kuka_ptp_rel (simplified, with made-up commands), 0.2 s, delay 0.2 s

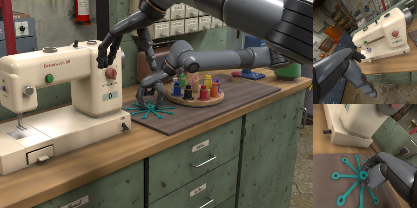R joints 56 32 -56 80 45 -57 31, 705 -39 33, 2 1 -100, 90 44 2, 27, tips 16 25 124, 25 68 125, 6 68 124, -13 40 66. L joints 74 108 -57 106 -88 70 -146, 528 356 295, 0 0 -100, -98 -21 0, 96, tips 17 13 122, 29 -106 123, 6 -107 125, -18 -107 121. Torso joints 641. Camera -10 1158 538, 47 -82 -34, -86 -50 1

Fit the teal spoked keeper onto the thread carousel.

R: PTP_REL {A1 0.29, A2 0.18, A3 0.25, A4 0.32, A5 0.29, A6 -0.50, A7 -0.04}
R: GRIP(9.3)
R: SET_thumb({thumb_x 0.1, thumb_y 1.7, thumb_z -0.8})
R: SET_index({index_x 0.0, index_y -2.1, index_z -0.6})
R: SET_middle({middle_x 0.0, middle_y -1.1, middle_z -0.6})
R: SET_ring({ring_x -0.1, ring_y 0.1, ring_z -2.5})
